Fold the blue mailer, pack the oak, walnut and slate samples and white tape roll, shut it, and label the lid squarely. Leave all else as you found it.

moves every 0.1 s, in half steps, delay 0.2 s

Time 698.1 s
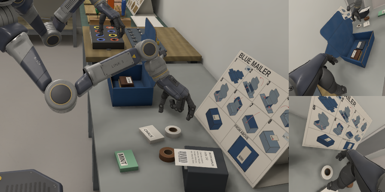C527 R533642494500600499594500466083t515498625i524595625m506595625r490540566l479539559e443618466 L467616623508600496410509542082t515502624i523405626m506405625r490460566l479461559e393626638

R501552502t500504500i500495500m500495500
R500556500t500504500i500495500m500495500
R500552500i500495500m500495500
R498544501t500504500i500495500m500495500e492508502
R497526499t500504500i500495500m500495500
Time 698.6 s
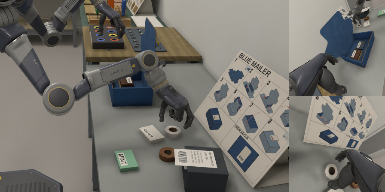C527 R534653494500600499594500466070t515503625i523588625m506588625r490540566l479539559e441622468 L467616623508600496410508542082t515502624i523405626m506405625r490460566l479461559e393626638

Ri500495500m500495500
Rt500504500i500495500m500495500
Rt500504500i500495500m500495500
Rt500504500i500495500m500495500
R498498501t500504500i500495500m500495500
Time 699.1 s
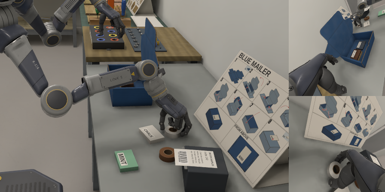C527 R534659494500600499594500466057t515508625i523580625m506581625r490540566l479539559e439623468 L467616623508600496410508542082t515502624i523405626m506405625r490460566l479461559e393626638

Rt500499500i500495500m500499500
Rt500503500i500499500m500498500
Rt500513498i500496499m500495498r500500498l500500498
Rt501523497i499492498m500490497r500500497l501500497
Rt502524496i499490498m500489497
Rt502524496i499487498m499486497r500500497l501501497
